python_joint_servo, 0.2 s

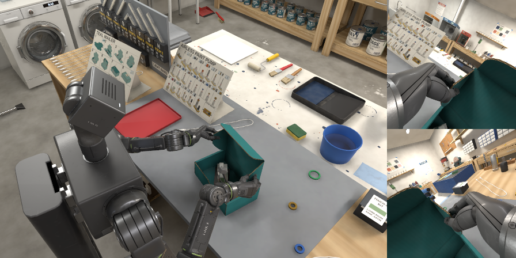R joints 6 16 -26 123 -25 -60 116, 543 -114 183, 76 54 -35, 58 -81 0, 1, tips 15 34 103, 18 48 107, 3 47 105, -10 44 100, -22 48 91. L joints 13 29 -34 123 -21 -62 129, 548 127 182, 74 -57 -36, -61 -79 0, 0, tips 16 -34 103, 18 -46 105, 7 -47 106, -10 -42 101, -23 -48 92. Torso joints 788. Base. Camera 9 -597 1089, 36 62 -69, 86 -51 0
right.servo_j([0.102, 0.276, -0.461, 2.147, -0.440, -1.039, 2.033])
right.gripper.move(0.001)
right.move_thumb(0.015, 0.034, 0.103)
right.move_index(0.018, 0.048, 0.107)
right.move_middle(0.003, 0.047, 0.105)
right.move_ring(-0.010, 0.044, 0.100)
right.move_little(-0.022, 0.048, 0.091)
left.servo_j([0.220, 0.510, -0.601, 2.143, -0.367, -1.082, 2.251])
left.gripper.move(0.000)
left.move_thumb(0.016, -0.034, 0.103)
left.move_index(0.018, -0.046, 0.105)
left.move_middle(0.007, -0.047, 0.106)
left.move_ring(-0.010, -0.042, 0.101)
left.move_little(-0.023, -0.048, 0.092)
torso.move(0.788)
base.move(0.000, 0.000, 0.000)

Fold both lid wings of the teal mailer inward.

right.servo_j([0.131, 0.176, -0.528, 2.093, -0.581, -1.091, 2.082])
right.gripper.move(0.000)
right.move_thumb(0.017, 0.063, 0.085)
right.move_index(0.016, 0.022, 0.094)
right.move_middle(0.004, 0.036, 0.100)
right.move_little(-0.022, 0.049, 0.091)
left.servo_j([0.243, 0.379, -0.650, 2.107, -0.487, -1.169, 2.255])
left.move_thumb(0.018, -0.063, 0.086)
left.move_index(0.017, -0.028, 0.097)
left.move_middle(0.005, -0.034, 0.100)
left.move_little(-0.023, -0.046, 0.092)
